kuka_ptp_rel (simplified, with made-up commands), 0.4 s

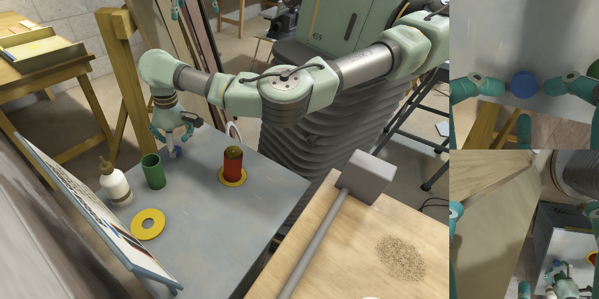R joints -9 135 12 118 -74 83 95, 359 -363 305, 0 0 -100, 0 100 0, 142, tips 0 -82 147, 71 41 147, -71 41 147. L joints 76 -3 -81 58 -142 110 92, 564 -62 39, 0 0 -100, 38 93 0, 48, tips 0 32 133, 28 -16 133, -27 -16 132. Torso joints 262. Base. Camera 677 446 523, -35 -62 -71, -88 48 1

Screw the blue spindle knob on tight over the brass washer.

L: PTP_REL {A1 0.49, A2 -0.27, A3 -1.06, A4 -0.83, A5 1.31, A6 -0.58, A7 0.18}
L: GRIP(47.9)
